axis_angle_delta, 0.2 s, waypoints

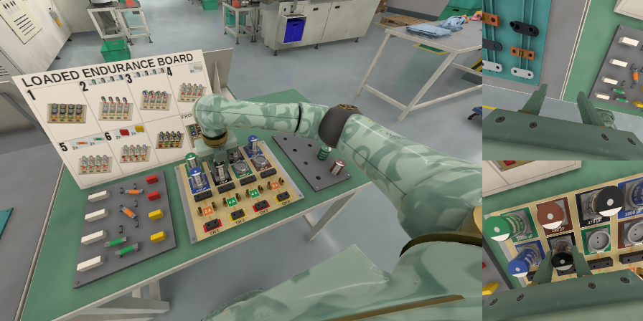R 494 -103 48, 1 0 -100, 0 -100 0, 34. L 414 435 164, 0 0 -100, 1 -100 0, 58. Base. Head -23 50. Camera 142 -30 496, 60 -25 -76, -39 -92 0

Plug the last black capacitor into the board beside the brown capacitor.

right position: 0.0 -0.1 -1.2; rotation: -0.52 0.76 0.39 0.6; gripper: 0.0
left position: 0.1 0.0 0.0; rotation: -0.01 1.00 0.01 0.1
base: 0.0 0.0 0.0
head: 0.1 0.0
